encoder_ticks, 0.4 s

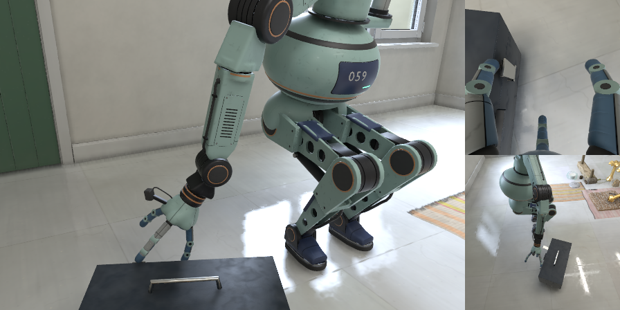R joints 71 106 66 30 -24 132, -50 -543 156, -24 -52 -82, -68 70 -24, 142, tips 0 -82 146, 71 41 147, -71 41 147. Torso joints 14. Camera 722 -774 677, -81 47 -34, 50 87 0
2856,3250,2798,2390,1780,3548,142,0,-82,146,71,41,147,-71,41,147,14

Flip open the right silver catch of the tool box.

2858,3287,2746,2394,1793,3536,137,0,-80,147,71,41,147,-71,41,147,14
